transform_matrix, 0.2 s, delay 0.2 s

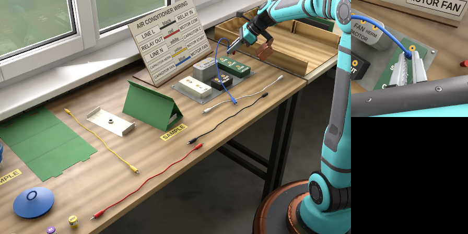R 661 -322 81, 56 32 -76, 50 -87 0, 11. Base. Camera -52 1072 885, 47 -65 -60, -81 -58 0
matrix: 0.660 0.499 0.562 0.661 0.380 -0.866 0.324 -0.322 0.648 0.000 -0.761 0.081; gripper: 0.011
base: 0.000 0.000 0.000

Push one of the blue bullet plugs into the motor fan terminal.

matrix: 0.665 0.499 0.556 0.686 0.382 -0.867 0.321 -0.313 0.642 -0.001 -0.767 0.072; gripper: 0.000
